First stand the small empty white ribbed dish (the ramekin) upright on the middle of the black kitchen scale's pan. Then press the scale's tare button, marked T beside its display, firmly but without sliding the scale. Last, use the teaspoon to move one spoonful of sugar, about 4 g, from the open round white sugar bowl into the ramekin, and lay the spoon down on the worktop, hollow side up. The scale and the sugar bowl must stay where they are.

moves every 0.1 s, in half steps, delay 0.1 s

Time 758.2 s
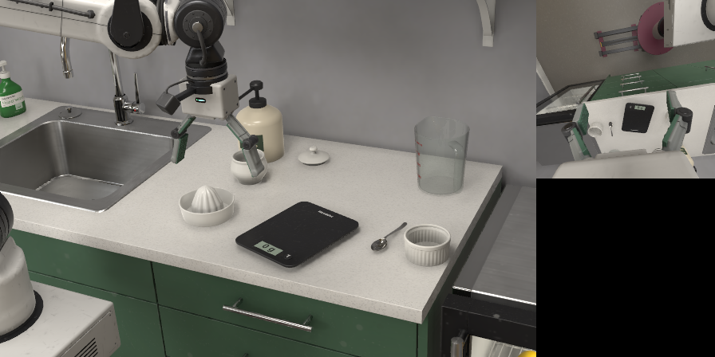C527 R468649555500600500411500546126e343562560

hold
R508500506498496500500
R521502513496488502500
R541508526490474505500
R564516537484460507500
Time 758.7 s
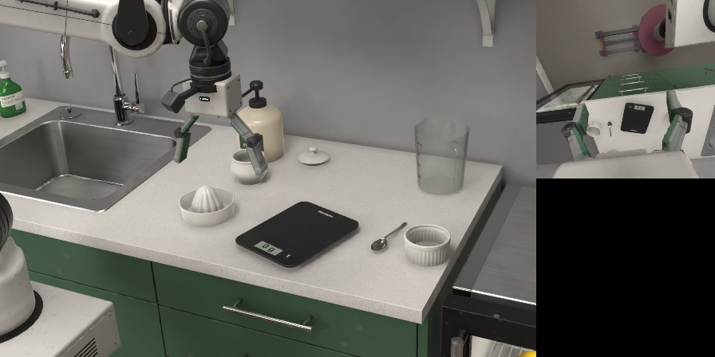C527 R471649557499600498408500539126e347562560

R585526550478448507500
R599536557472440505500
R605544562470434504500
R606550564470432500500
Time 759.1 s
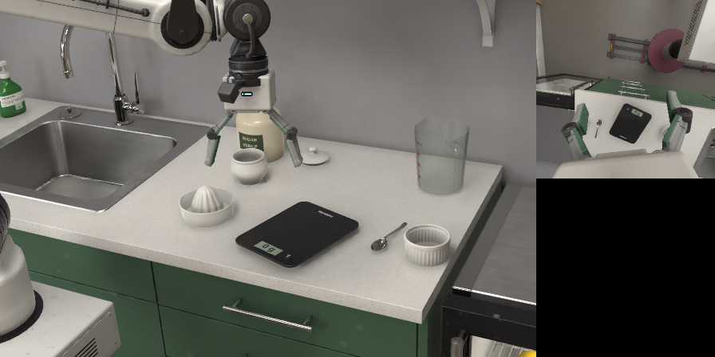C527 R487655567499598481400500505126e366562561

R606556564472430496500
R605558562472430494500
R605560560471430490500
R605562562473432487500
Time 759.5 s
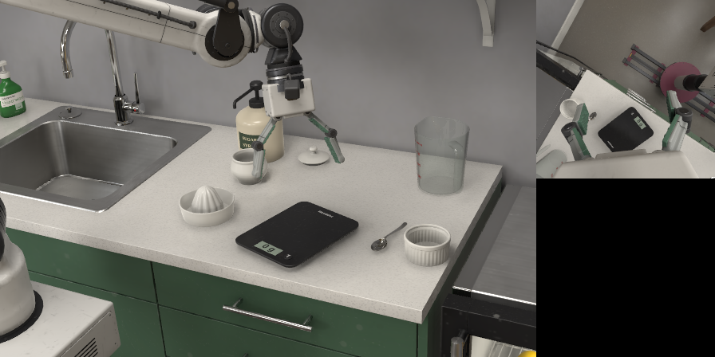C527 R506665578513593466407500463126e384564567

R603566561475432483500
R603568561477432481500
R601570561479430477500
R601570561481430475500
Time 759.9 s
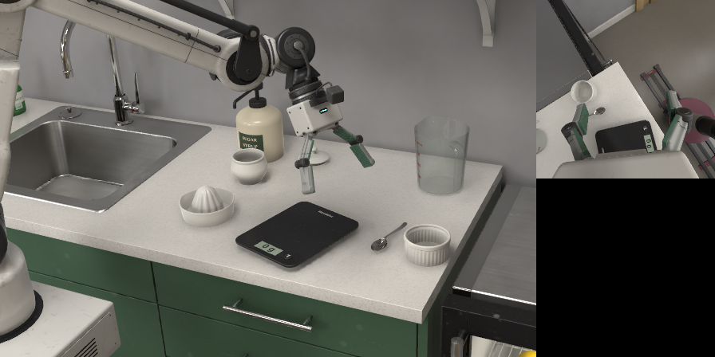C527 R525677589537585463430500428126e396569574

R599574559483430473500
R599576557485430473500
R591576551489432473500
R580572544493438474500
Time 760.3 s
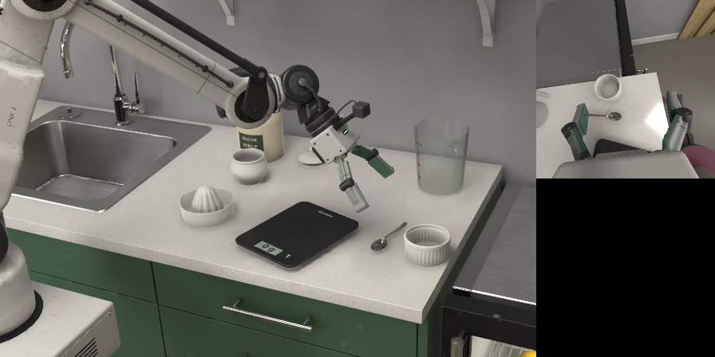C527 R542691600563574476466499406126e408575579

R562562531497454480500
R545550518499472486500
R526534509
R514520503
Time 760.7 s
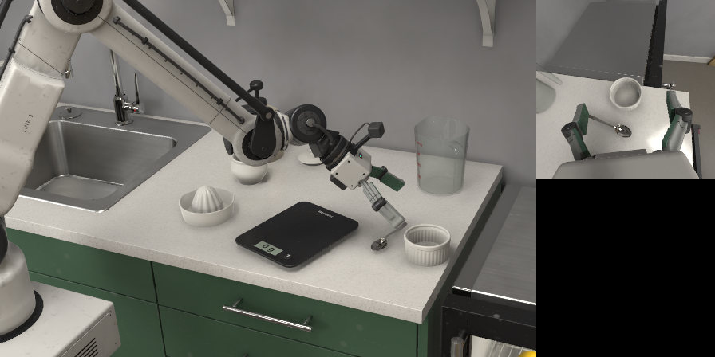C527 R551700605574567490487499401126e418581581

R506510500502498500500
hold
hold
R500500500
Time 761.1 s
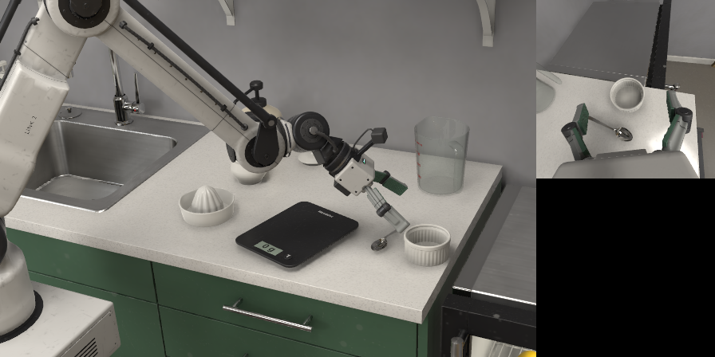C527 R552702605574567491488500401126e419582580

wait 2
R506510500
R516524497
R532548494
R546566494
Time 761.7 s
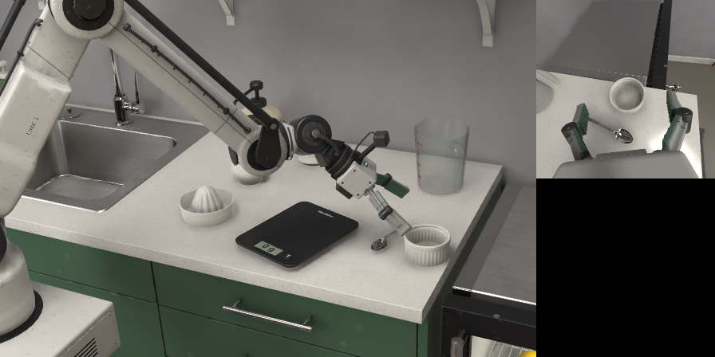C527 R554705604574567491488500401126e422584581

R552574493
R550572493
R540558494
R528546497
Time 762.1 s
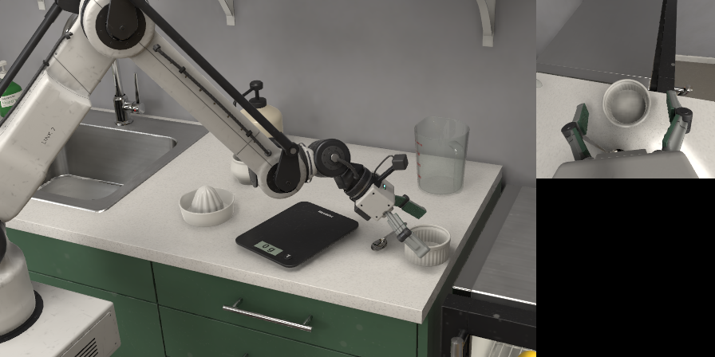C527 R563718603574567491488500401126e434594583

R516528497
R508514500
hold
R500500500
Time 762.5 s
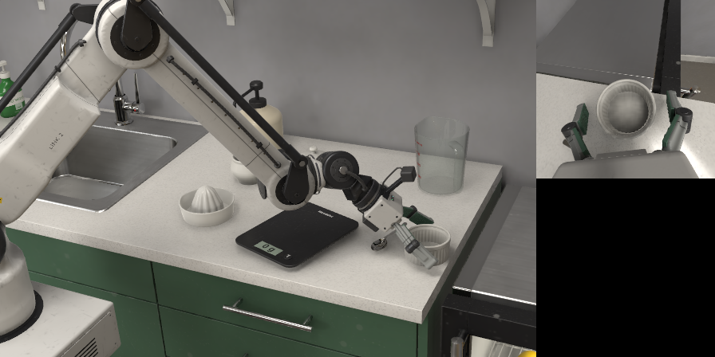C527 R565722603574567491488500401126e436597584

hold
R500500500500500500460
R500500500500500500460
R500500500500500500460
R500500500500500500460
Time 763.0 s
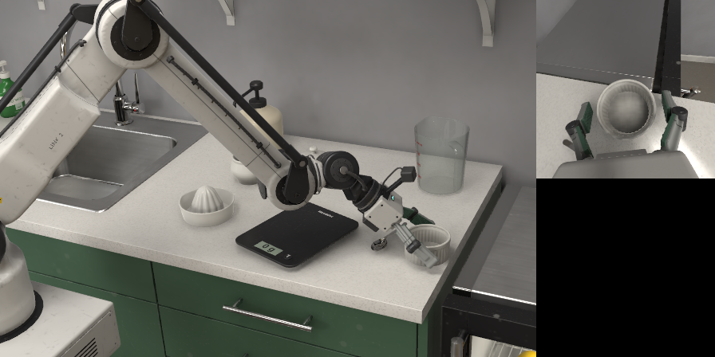C527 R565722603574567491488500401103e436597584

R500500500500500500460
R500500500500500500460
R500500500500500500490
R500500500500500500490
R500500500500500500490
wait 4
R494484502
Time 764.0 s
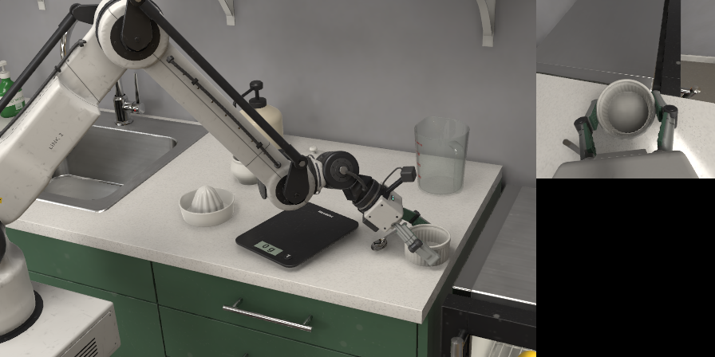C527 R565722603574567491488500401090e436597584

R484466507
R461448518
R435440529
R412444541
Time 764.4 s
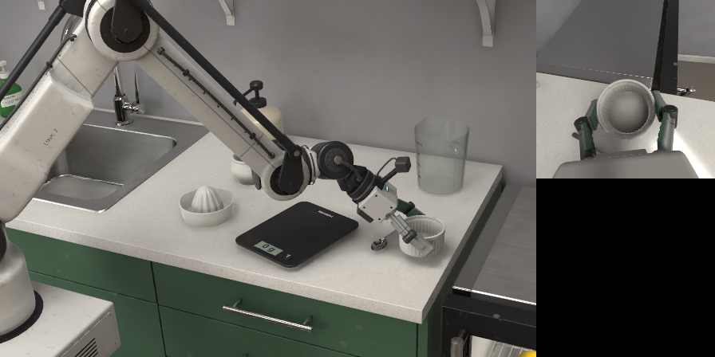C527 R559714606574567491488500401090e430591583

R398454545
R392466548
R393476550
R391482552
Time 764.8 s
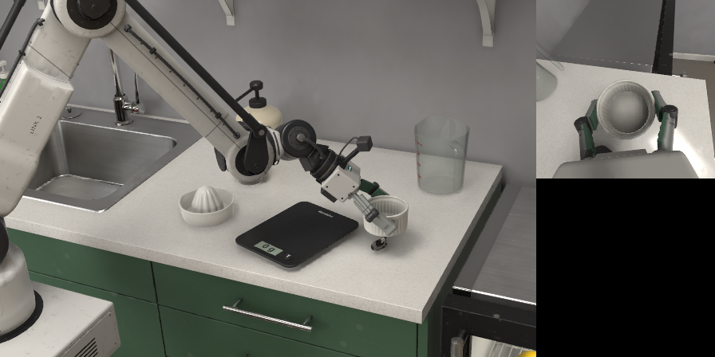C527 R541707614574567491488500401090e417582585

R389488550
R389494552
R389500550
R393508550
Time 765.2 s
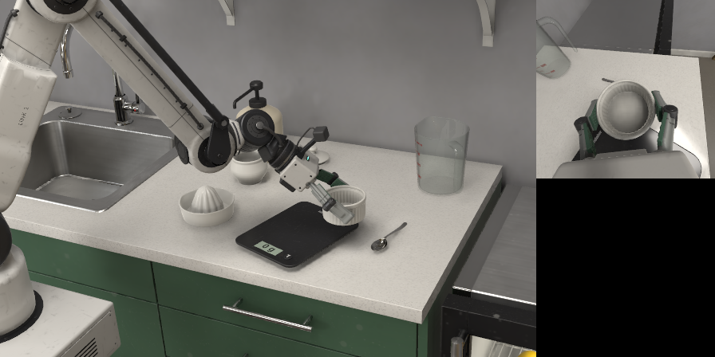C527 R521706623574567491488500401090e407577588

R400516545
R426522534
R453524523
R479520511
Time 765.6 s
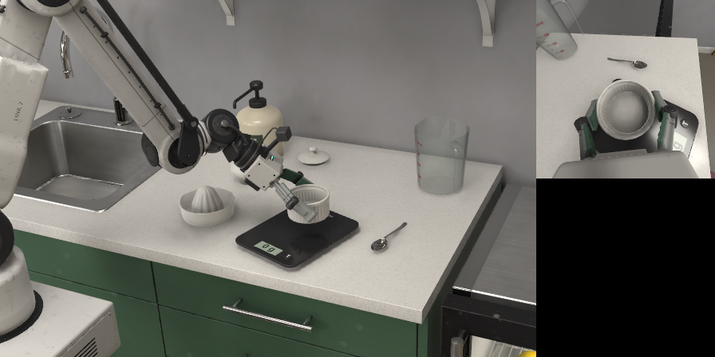C527 R506709629574566491488500401090e402576592

R490512505
hold
R498500500
hold
hold
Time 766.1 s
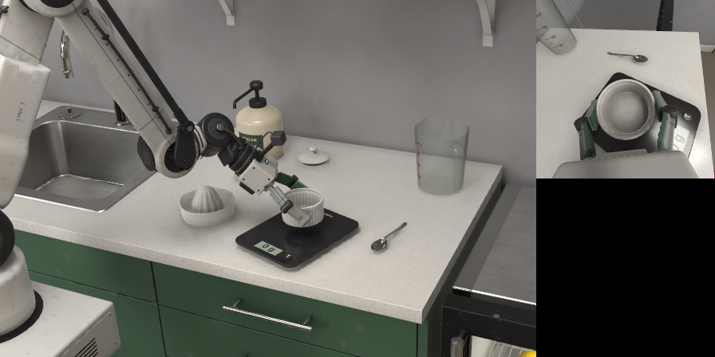C527 R505711630574567491488500401090e403576593

R500514500
R498528500
R500536502
R498532500
R498520500
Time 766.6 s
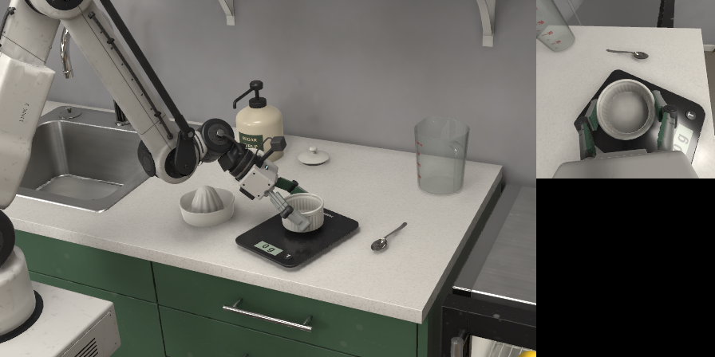C527 R505715630574567491488500401090e407579596

hold
hold
R502502500500500500523
hold
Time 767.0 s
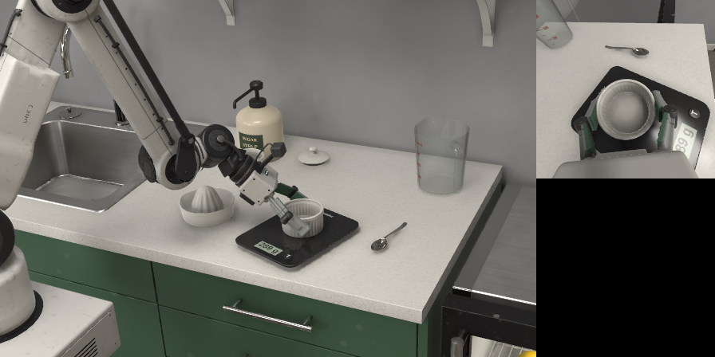C527 R505717630574567491488500401090e408580597

hold
R500500500
hold
hold
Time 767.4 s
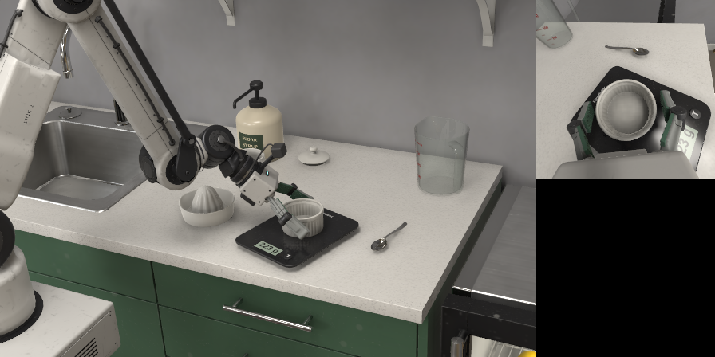C527 R505717630574567491488500401113e408580597

R498496500
R492482500
R480462503
R460440506
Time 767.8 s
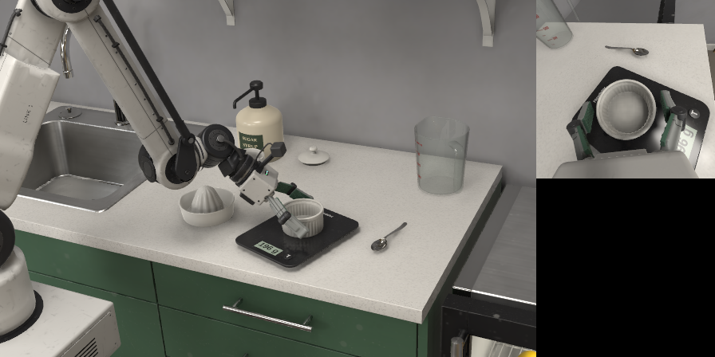C527 R504716630574567491488500401113e405578595

R442426509
R442434509
R454454504
R474476503
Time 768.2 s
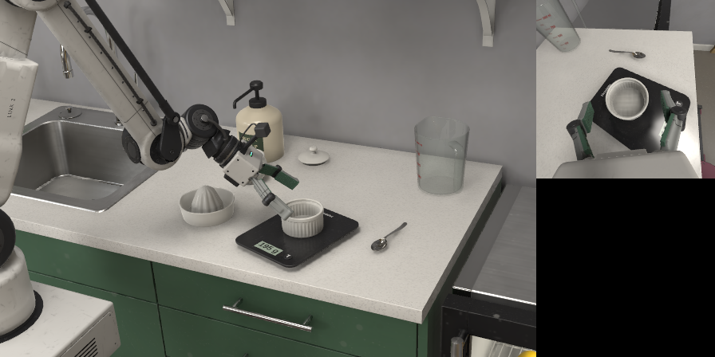C527 R495704631574567491488500401113e392571589

R488488503
R494494500
hold
hold
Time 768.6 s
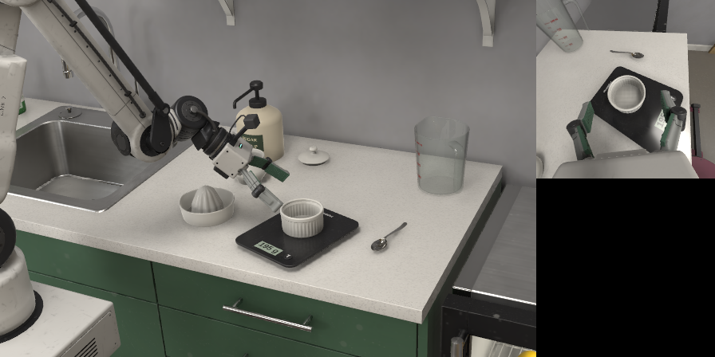C527 R492702631574567491488500401113e390570588

hold
R491502486500500502460
R480502467500500502460
R469504442500500504460
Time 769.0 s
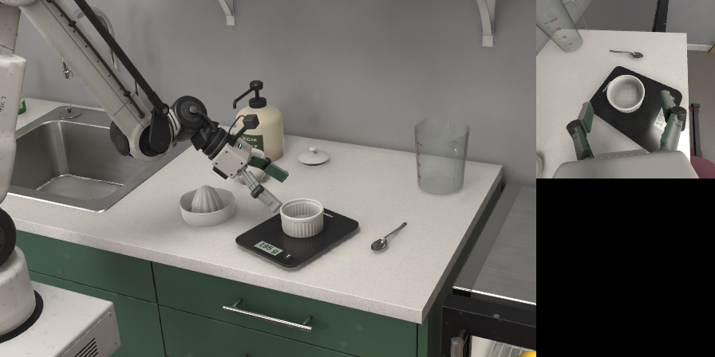C527 R491702629573567491488500401106e389569586

R464506422500500504460
R469514410500500506460
R479520403502500508460
R497530406503502510460
